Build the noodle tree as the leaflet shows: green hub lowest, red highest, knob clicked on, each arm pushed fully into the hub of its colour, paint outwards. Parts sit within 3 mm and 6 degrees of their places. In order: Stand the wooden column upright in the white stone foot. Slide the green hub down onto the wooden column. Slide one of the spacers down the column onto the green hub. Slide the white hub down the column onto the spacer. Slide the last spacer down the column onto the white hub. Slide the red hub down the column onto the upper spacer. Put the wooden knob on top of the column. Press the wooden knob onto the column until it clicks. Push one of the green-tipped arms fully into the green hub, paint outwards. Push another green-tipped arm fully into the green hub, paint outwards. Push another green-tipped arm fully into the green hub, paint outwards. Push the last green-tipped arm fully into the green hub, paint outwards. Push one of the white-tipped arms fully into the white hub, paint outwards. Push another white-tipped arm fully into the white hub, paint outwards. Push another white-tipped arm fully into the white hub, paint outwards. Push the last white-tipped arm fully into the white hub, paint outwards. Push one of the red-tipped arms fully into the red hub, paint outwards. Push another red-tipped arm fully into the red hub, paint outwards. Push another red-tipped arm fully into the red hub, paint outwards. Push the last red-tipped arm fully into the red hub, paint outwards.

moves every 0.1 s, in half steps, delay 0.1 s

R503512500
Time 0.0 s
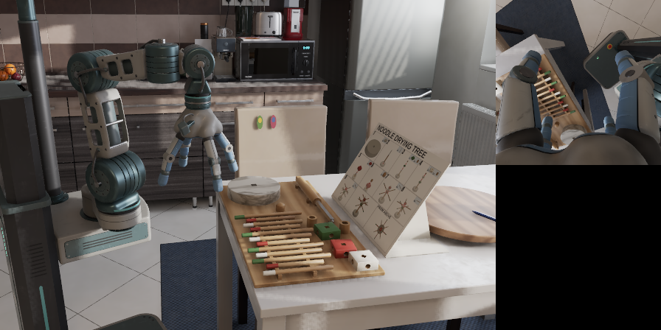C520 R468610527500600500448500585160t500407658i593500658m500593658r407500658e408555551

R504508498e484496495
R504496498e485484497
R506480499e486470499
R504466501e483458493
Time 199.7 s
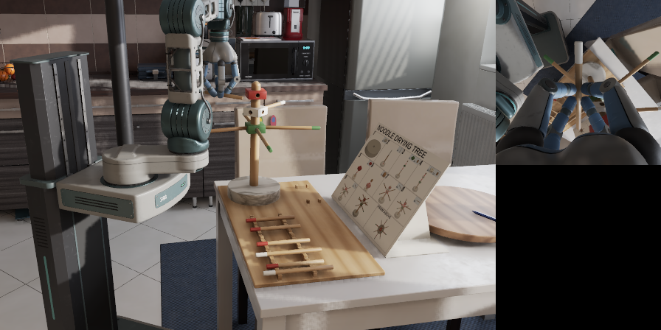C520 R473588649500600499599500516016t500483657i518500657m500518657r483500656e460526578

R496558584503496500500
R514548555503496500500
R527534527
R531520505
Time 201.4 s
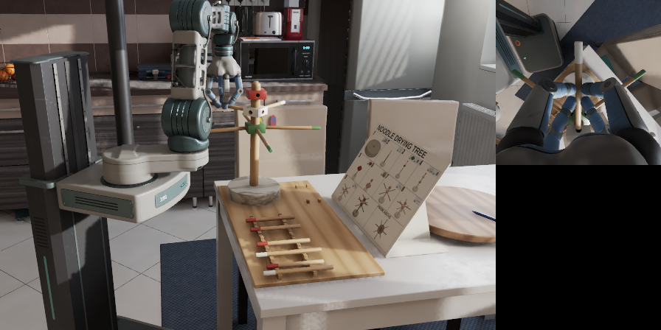C520 R478598660500600500598500519017t500482657i519500657m500518657r482500656e463527589

R512500494m501490495
R511502495500498500500m501490495
R512502494m501490495
R513502492m501490495
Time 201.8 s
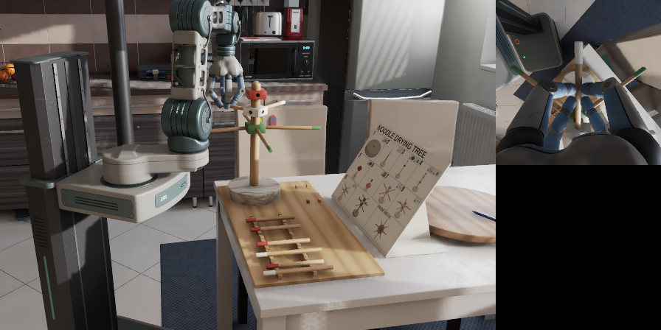C520 R480598659500600500598500520017t500482657i519500657m500518657r482500656e463527588

R513502492m501490495
R512502494m501490495
R512502494t500505498m501490495
R512502494m501490495
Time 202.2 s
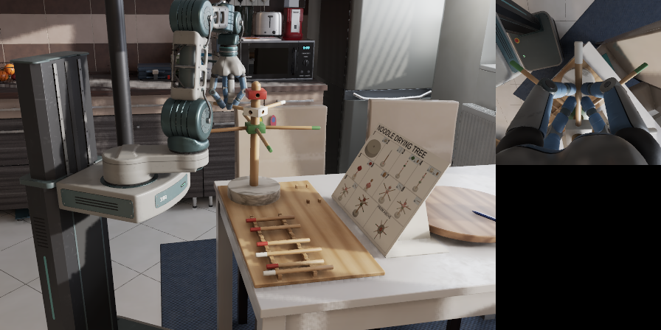C520 R482598657500600500598500520017t500482657i519500657m500518657r482500656e464527587

R512502494m501490495
R511502495m501490495
Rm501490495
Rm501490495
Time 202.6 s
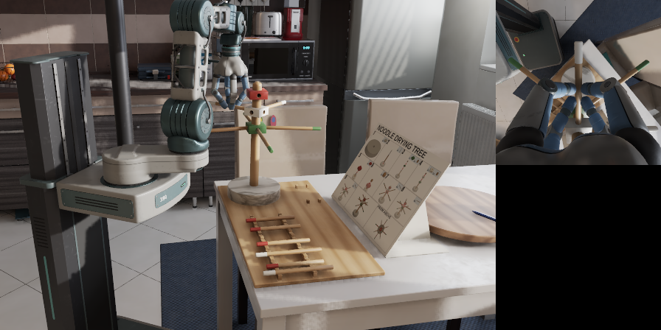C520 R483598656500600500598500520017t500482657i519500657m500518657r482500656e464527587

Rm501490495
Rm501490495
Rm501490495
Rt500503499i494500497m501494497r505500498
Rt500501500i499500500m500499500r501500500
Rt500498500i502500500m500502500r498500500
Rt500496500i504500500m500504500r496500500
Rt500493500i506500500m500506500r494500500
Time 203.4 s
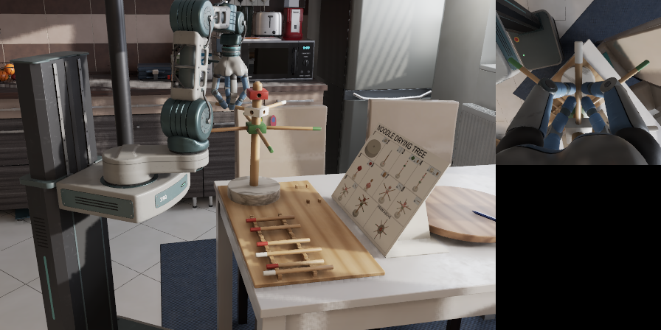C520 R483598656500600500598500520020t500481657i520500657m500520657r481500657e464527587

Rt500493500i506500500m500507500r493500500
Rt500496500i503500500m500504500r496500500
Rm500501500
R503498500
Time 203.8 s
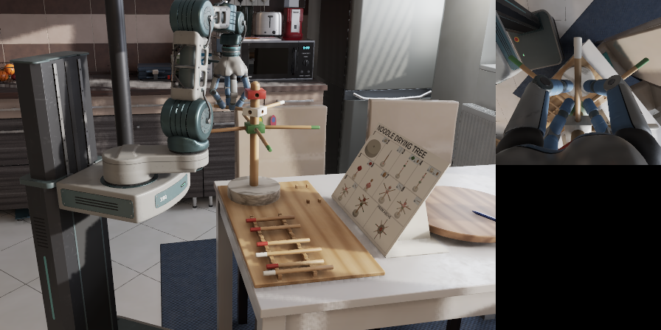C520 R483598656500600500598500520033t500474657i526500657m500526657r475500657e464527587

R503488500
R500470497
R497450490500498500500
R492436474498492499500
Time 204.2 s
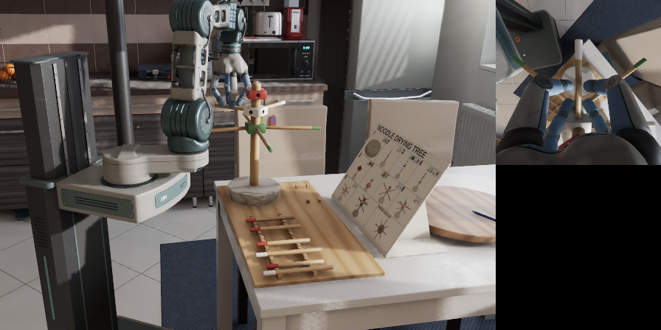C520 R483593656500600500598500521033t500474657i526500657m500526657r475500657e463526585

R488436449500486500500
R490442426499482502500
R502460410499480502500
R518482401500480503500
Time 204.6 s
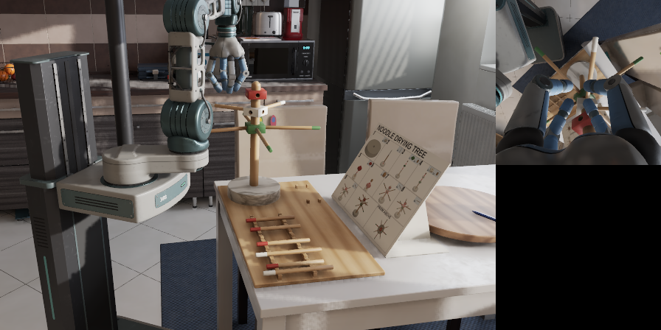C520 R481580644501600500595499531033t500474657i526500657m500526657r475500657e459526573

R540504395500482503500
R557520391498484503500
R567536395498486503500
R567542398499488504500
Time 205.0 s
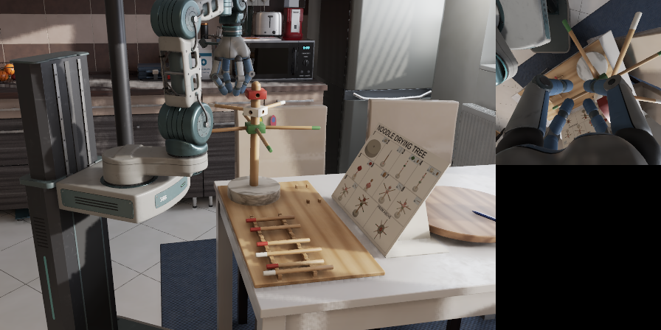C520 R489582622501600500590499543033t500474657i526500657m500526657r475500657e455526558

R561544396500486503500
R554550399500484500500
R549560399498482499500
R543566400497480498500
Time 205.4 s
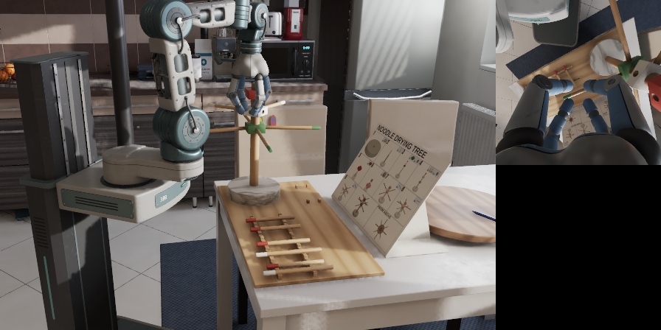C520 R501592600499600501586500551033t500474657i526500657m500526657r475500657e450526551

R539570400498480499500
R536574403498480499500
R537580406500480497500
R537584408498480496500
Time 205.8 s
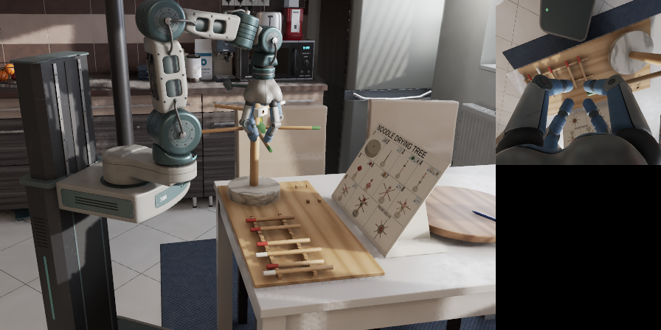C520 R508607579499600501578500562033t500474657i526500657m500526657r475500657e450526547

R538584411497480498500
R541586413498480499500
R543586415498480499500
R541588413497480498500
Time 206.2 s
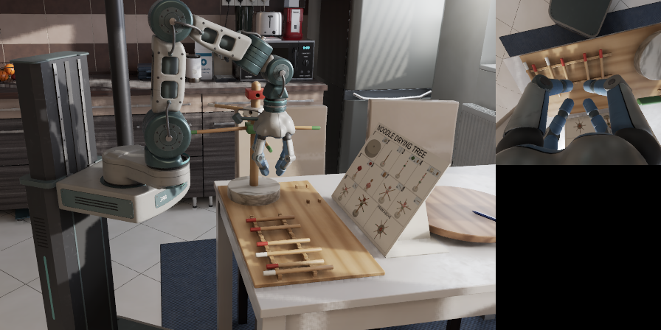C520 R516625560499600501569500572033t500474657i526500657m500526657r475500657e460527545

R540588415497480498500
R537588423497482498500
R532588436500484497500e537524473
R523578455498488496500
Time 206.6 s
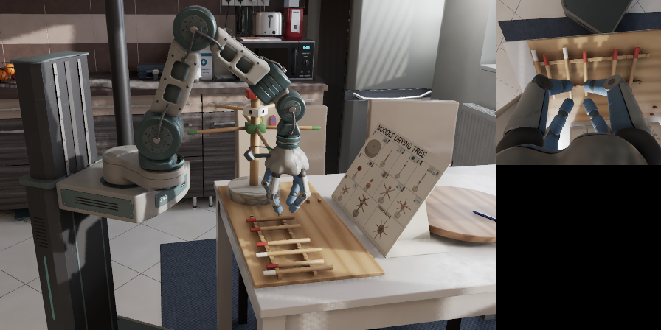C520 R523643542499600501560500580033t500474657i526500657m500526657r475500657e475533539

R514558478497492498500
R508536496
R506518502
hold
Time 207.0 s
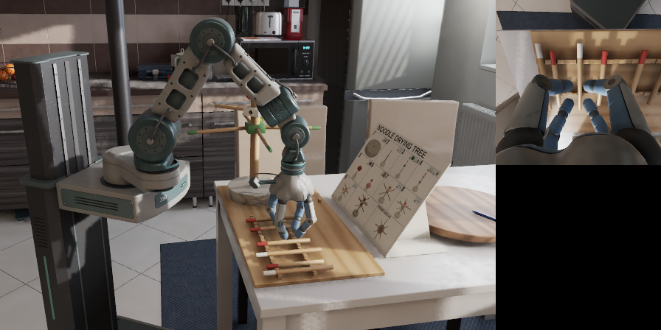C520 R525654538500600500556500583033t500474657i526500657m500526657r475500657e481536538

hold
hold
hold
Rt500501500i499500500m500499500r501500500
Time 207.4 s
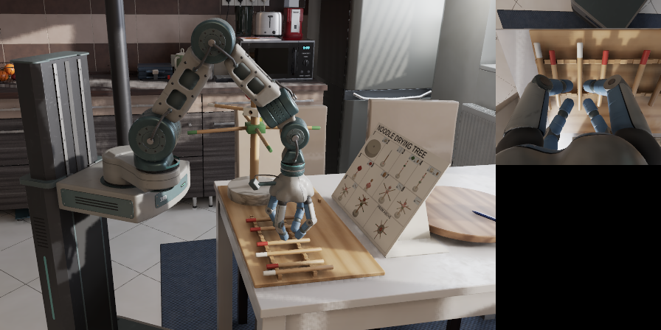C520 R525654538500600500556500583033t500474657i526500657m500526657r475500657e481536538

Rt500504499i494500498m500494498r505500498
Rt500501500i499500500m500499500r501500500
Rt500504499i494500498m500494498r506500498
Rt500499500i501500501m500501501r499500501
Rt500504498i495500498m500495498r504500498
R503508500t500500501i501500501m500501501r498500501
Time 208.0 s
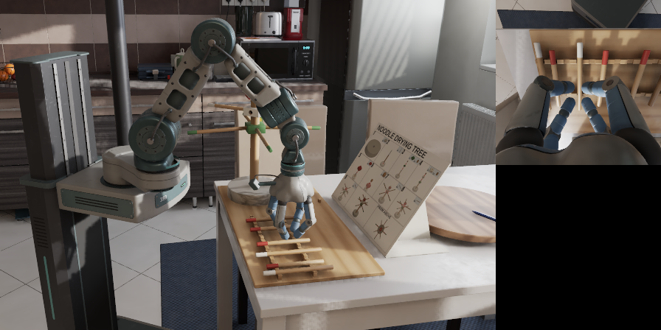C520 R525654538500600500556500583025t500477656i522500656m500522656r478500656e481536538

R504518501t500504499i495500498m500495498r504500498
R503534502t500506498i491500496m500491496r509500496
R505550504t500498501i503500502m500503502r498500502
R502556504i506500503m500506503
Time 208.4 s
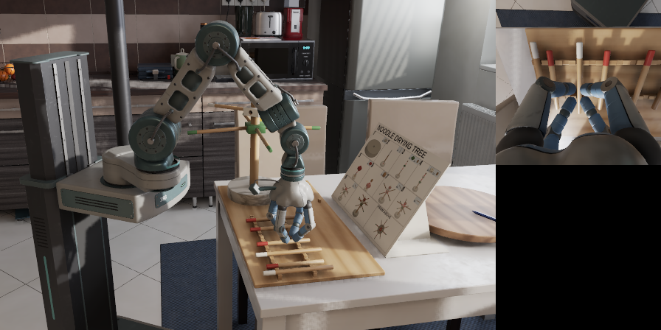C520 R525660539500600500556500583015t500482655i516500654m500516654r484500654e485539538

R503546502
R503534500
R503526500
R504520501
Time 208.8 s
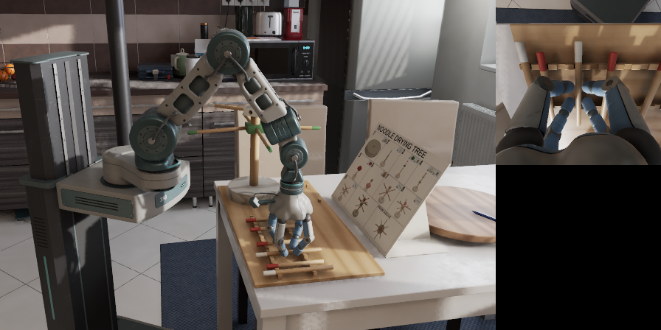C520 R525667539500600500556500583027t500477658i523500658m500523657r477500657e490543539

R504512501
hold
hold
Rt500505500i495500500m500495500r505500500
hold
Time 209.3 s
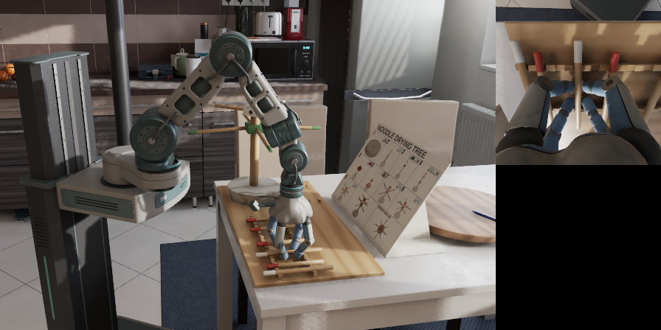C520 R525669539500600500556500583026t500477658i523500658m500522658r478500658e491544539

Rt500505500i494500500m500495500r505500500
R503504500t500502499i498500499m500498499r502500499
Rt500505497i492500496m500493496r508500496
Rt500508495i487500493m500487493r513500493
